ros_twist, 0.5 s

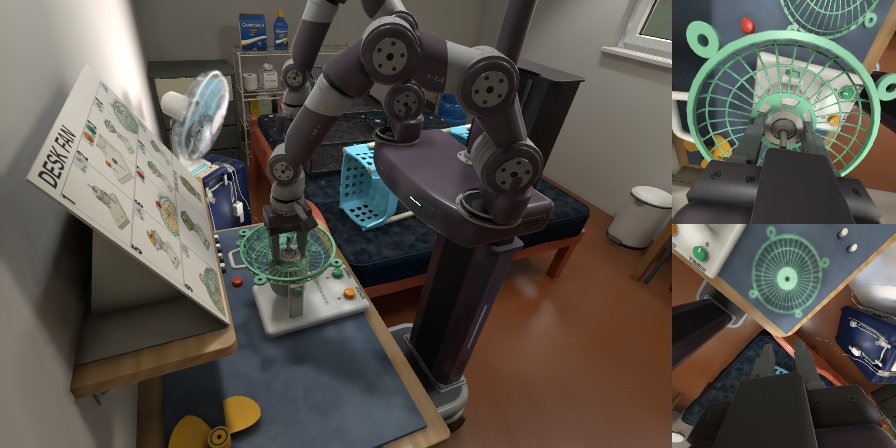R 319 -287 281, 0 0 -100, 81 -59 0, 30. L 429 11 195, 0 0 -100, -100 -4 0, 52. Base. Camera 605 650 754, -34 -74 -58, -93 37 6

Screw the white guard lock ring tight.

right_twist: {linear: {x: 0.000, y: 0.000, z: 0.000}, angular: {x: 0.00, y: 0.00, z: 0.00}}
right_gripper: {position: 0.030}
left_twist: {linear: {x: -0.001, y: 0.000, z: -0.001}, angular: {x: -0.03, y: 0.02, z: -2.07}}
left_gripper: {position: 0.048}
cmd_vel: {linear: {x: 0.000, y: 0.000}, angular: {z: 0.000}}
